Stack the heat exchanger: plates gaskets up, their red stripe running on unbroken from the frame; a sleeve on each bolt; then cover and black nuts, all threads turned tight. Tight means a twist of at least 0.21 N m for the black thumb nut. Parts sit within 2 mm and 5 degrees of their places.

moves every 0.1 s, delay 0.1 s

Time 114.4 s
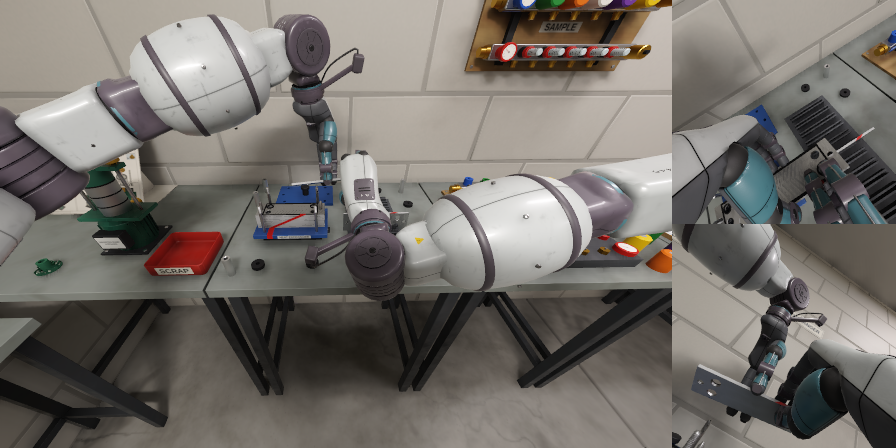C538 R504559365498538592500408538000t521546653i530565655m505568654e616531306 L490563372508588453496453412053t522479653i530405655m506405655e392531312 E499537

Lt502473494i500520496m500512497
Lt501475495i500519497m500511498
Lt501476495i500518497
Lt501477496i500517497m501509498
Rt503511497i500493498m501496499 Lt501480496i500515497m501508498
Rt501504499i500498499m500499499 Lt501481497i500514498
R500500499t500499500i500500499m500500499 Lt500482497i499513498
Ri500501500m500501500 Lm500507498
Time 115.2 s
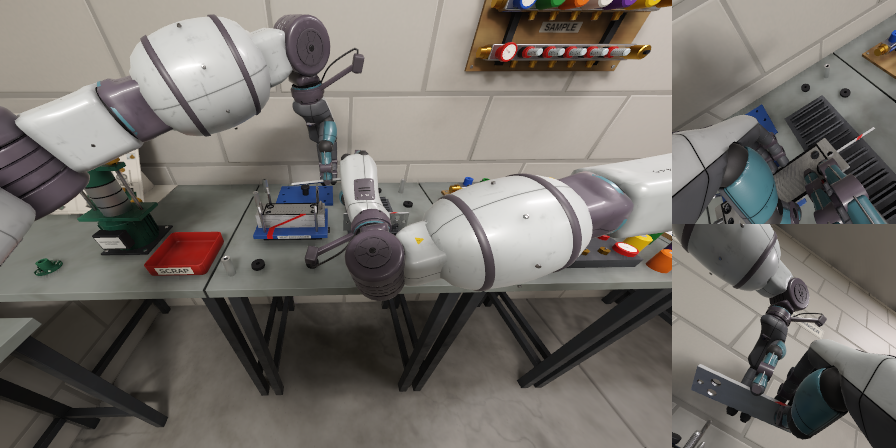C538 R504559365498538592500408538001t521546653i530565655m506568654e616531306 L490563372508588452497453412052t522479653i530406655m506406655e392531312 E499537

R500499499t500499500m500501500 Lt500483497i500512498
R501495493i500501500m500501500 Li500512498
R505491486t500497500i500503500m500503500
R519489484t501493499i500508499m500506500e519492485
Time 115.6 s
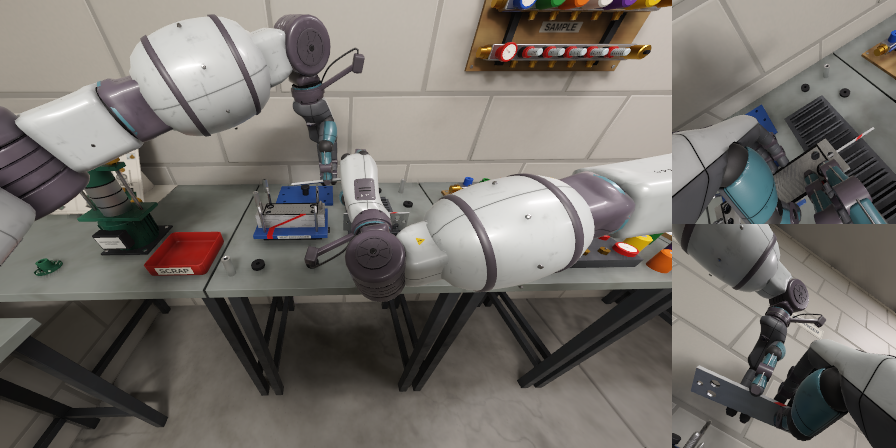C538 R504557363498538592500408538005t520544653i530567655m505570654e617531305 L490563371508588452496453412053t521480653i530407655m506406654e392531312 E499537

R533490488498500499500t501491499i500513500m500510500e535491472
R536496496492500499500t501492500i500511500m500509500e538490467 L498499500501500501500t501481497
R531503505486500500500t500497500e534490468 L494500500504500501500e492498496
R522508509482500500500e525490474 L488501500506500501500e487496493
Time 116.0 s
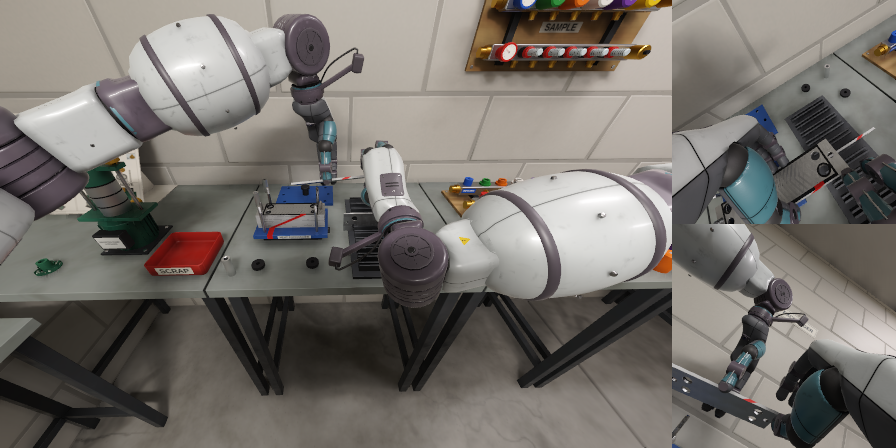C538 R516554359498545589499411545025t521535653i530580655m505580654e631526292 L489562371507588454497454411053t521479653i530407655m506406654e390530312 E499537

R514508510481500499500i500501500e517488480 L484499500508500502500e490496495
R511510510481500499500e512488485 L481502499510500502500e478500488
R512510511480500500500e509487486 L479501499512500502500
R511509511480500500500 L477500499513499503500
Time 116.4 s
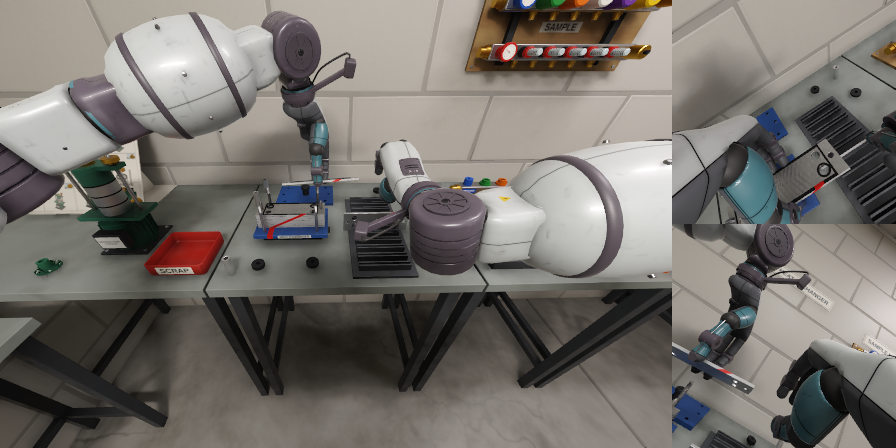C538 R523559363499566575499425566026t521535653i530581655m505581654e636523286 L483563372505593464498464407053t521479653i530407655m506406654e384530308 E499537

R511509511481500499500 L477502498513500503500
R511510511481499499500 L477501499513500503500
R511510512480499500500e502488493 L478503500513500503500
R512511512480500500500e500488496 L478508499512500503500
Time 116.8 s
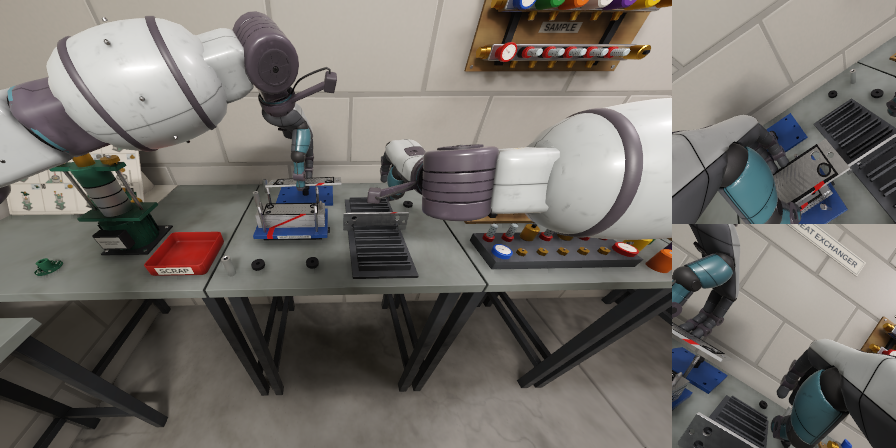C538 R528565367499587550498450587026t521535653i530581655m505582654e639517281 L472564372500599486499486401053t521479653i530407655m506406654e371531299 E499537

R512512511481500499500e498490499 L479513499511500503500
R511516511482500499500 L485519499508500502500
R510520510484500500500 L492524500505500501500
R507523507489500500500 L497521501e495508496
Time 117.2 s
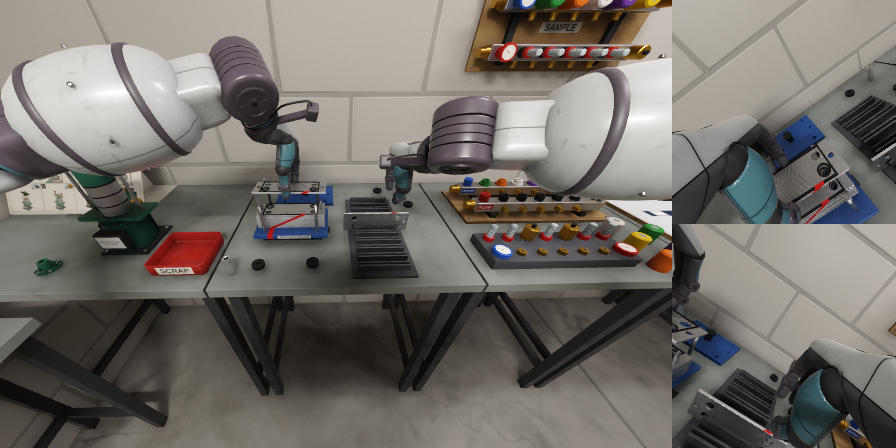C537 R533572371500597524497476597026t521535653i530581655m505582654e639515282 L464571373497600500499500400053t521479653i530407655m506406654e364536294 E499537

R503521503495500500500 L499514500
R501513500 L500506500
hold
hold
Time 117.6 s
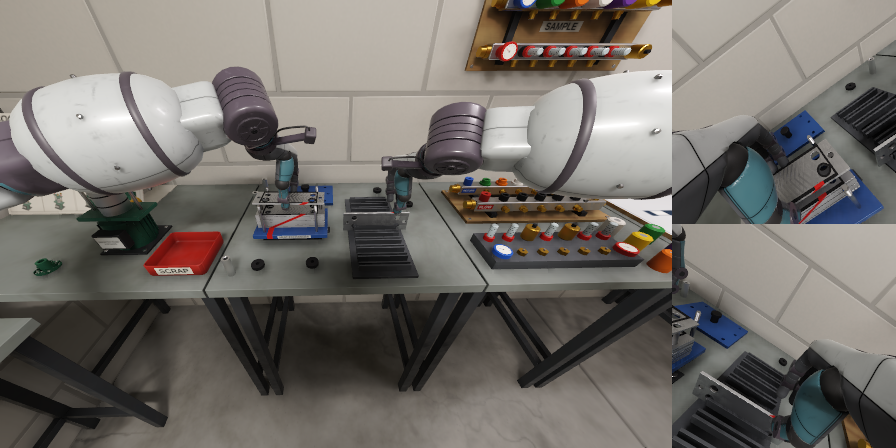C538 R535580372500599517497483599026t521535653i530581655m505582654e638517283 L464576373496600501499501400053t521479653i530407655m506406654e363537293 E499537

hold
R500505500500501500500i500498500m500499501 L500504500500499499500
R500510500t500504501i500495500m500496501e497501503 L500507500500498499500
R500512500i500495500m500495500 L500509500t502482497
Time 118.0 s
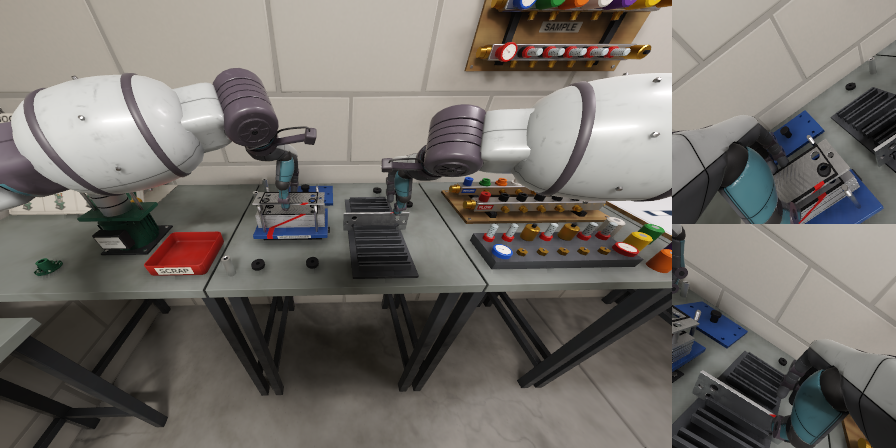C538 R535581372500599517498483599025t521535653i530580655m505581655e638518284 L464577373497600501500501400053t521479653i530407655m506406654e363538293 E499537

R500511500t500504500i500495500m500494500 L500509500
R500511500t500506500i500495500m500494500 L500509500
R500510500i500495500m500495500 L500508500
R500508500t500505500i500494500m500494500 L500508500
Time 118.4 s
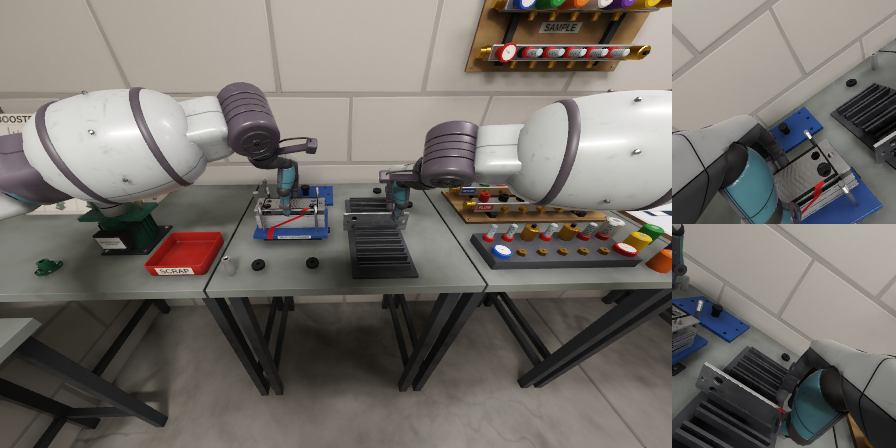C538 R535586372500599517498483599014t521540653i530574655m505575655e638519284 L464581373497600501501501400053t521480653i530407655m506407654e362540293 E499537

R500506500t500505500i500494500m500494500 L500507500
R500504500t500505500i500494500m500494500
Rt500505500i500495500m500495500
Rt500505498i500496498m501498498
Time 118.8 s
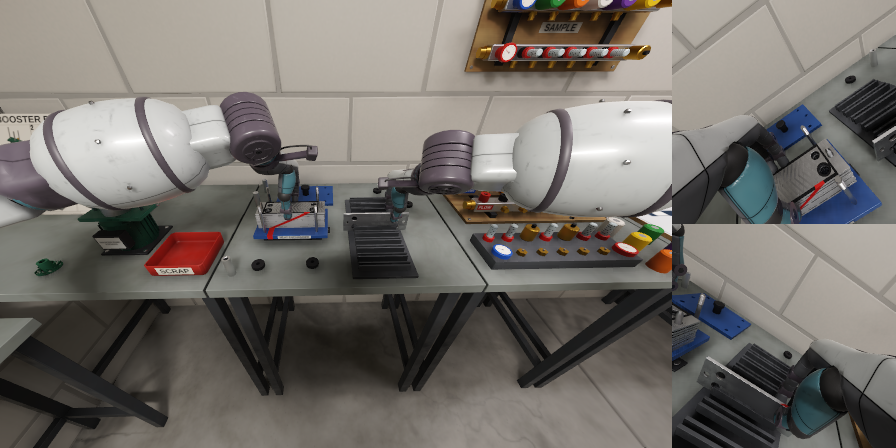C538 R534588372500599517498483599002t521545654i530567655m505568655e638521285 L464584373497600501501501400053t522480653i530407655m506407654e362541293 E499537

R500500500t501510496i499494497m501497498 L500500500
R500498500t502515494i499491496m501496497
R500495500
R500493500m500495498
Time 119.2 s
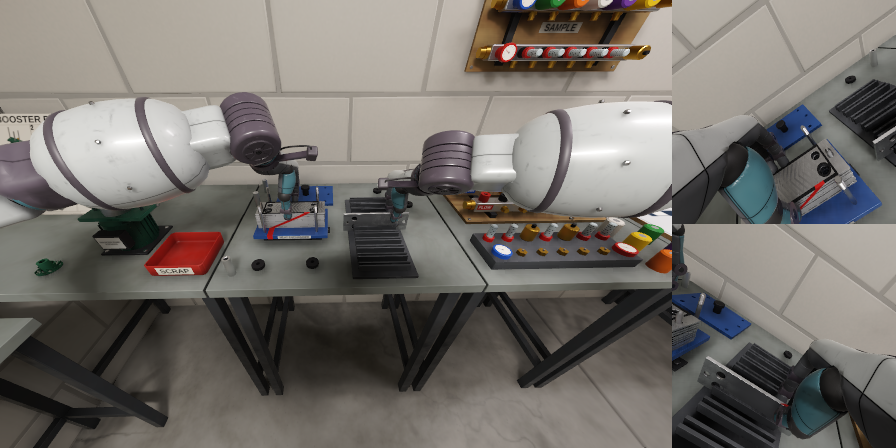C538 R534588372500599517498483599000t521547653i529567655m506567654e638521284 L464584373497600501501501400053t522480653i530407655m506407654e362541293 E499537

R500493500
R500495500e498495500
hold
hold
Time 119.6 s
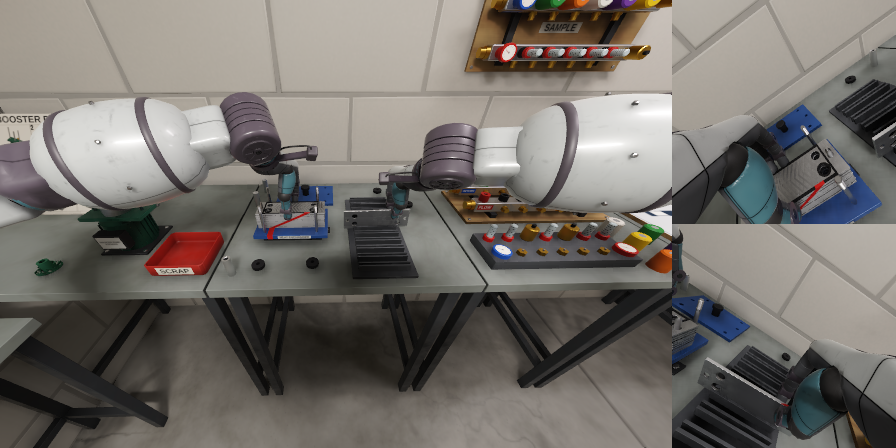C538 R535586372500599517498483599000t521547653i529566655m506567655e638519284 L464584373497600501501501400053t522480653i530407655m506407654e362541293 E499537

hold
R500491500 L500499500t501486498i500509499m500505499
R500480500 Lt500495500i500503500m500502500
R500466500e500485495 Lt500501500i500499500m500499500
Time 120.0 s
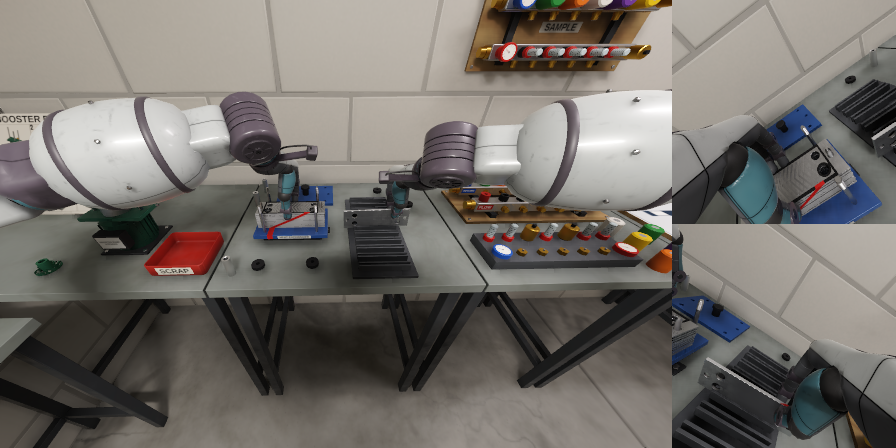C538 R534584372500599517498483599000t521547653i529566655m506567655e638519284 L464583373497600501501501400053t522480653i530407655m506407654e362541293 E499537

R498458499502500500500e498481495 L500498499
R492460497507500500500e499485496 L500491499i500499500m500499500
R486470495513500500500e498494500 L500483500t500501500i500499500m500499500
R482483495517500500500e496500504 L501473501499500500500t500503500i500497500m500497500e503485502
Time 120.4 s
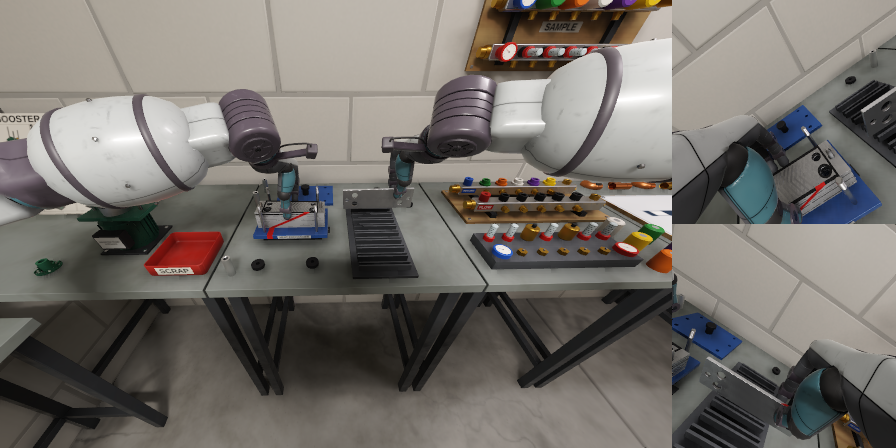C538 R532567372500597524498476597000t521547653i529567655m506567654e637512282 L464581373497600501501501400056t521481653i530405655m506405655e363539293 E499537

R481494495518500501500e494505508 L504465502497500500500t500506500i500493500m500493500e506480505
R480498495519500501500e493508511 L510461506492500499500t500508500i500491500m500490500e519478514
R480499495519500500500e490510514 L517464510487499499500t500509500i500489500m500489500e530478521
R480499495518500500500e487511517 L522472512484500500500t500507500i500492500m500492500
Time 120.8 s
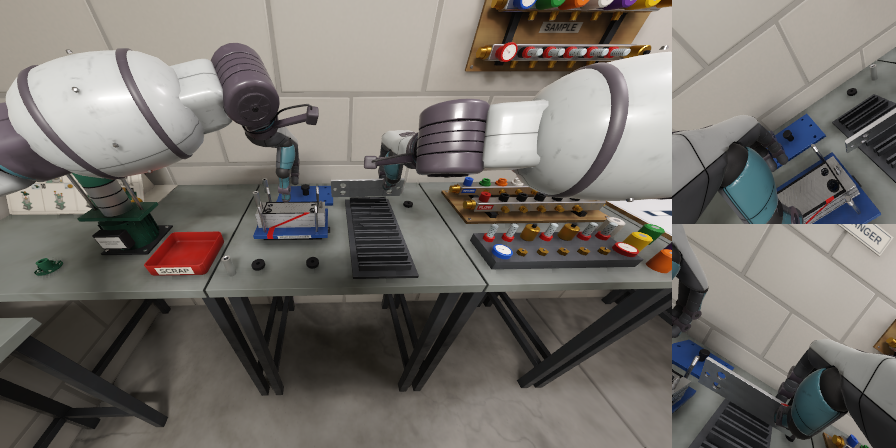C538 R525563371499589546498454589000t521547653i529567655m506567654e635514285 L466568374498600496501496400068t521487653i530398655m506398655e366533296 E499537

R481499495518500501500e487512517 L523478512484500500500m500495500
R480499495519500501500e485513519 L523480512484500500500t500502500
R480500495519500500500e480515522 L522481512483500500500
R479499495519500500500e478514524 L523481512483499499500
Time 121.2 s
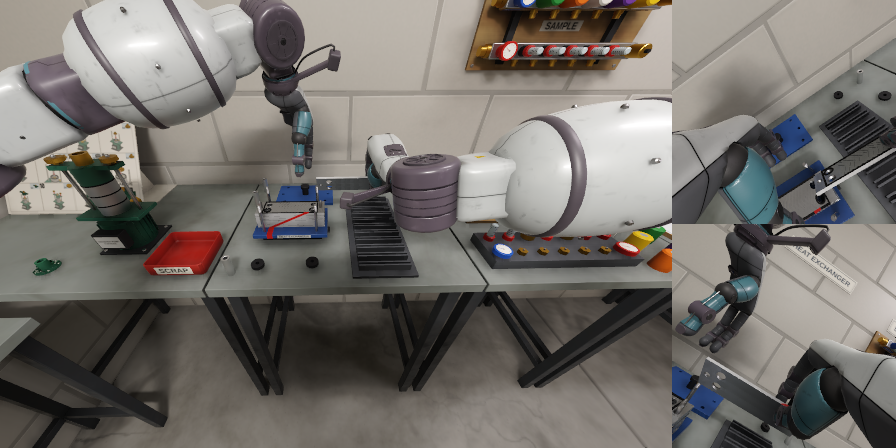C538 R516560369499573569499431573000t521547653i529566655m506567655e629518292 L475556378499596471502471404083t521494653i530391655m506390655e382525307 E499537

R480499496519500501500e477513522 L524486510485499499500
R481502496518500500500 L522503500488500500500
R482500497517500500500 L520514492492500500500
R486500497513500500500e481510515 L513520488496500500500
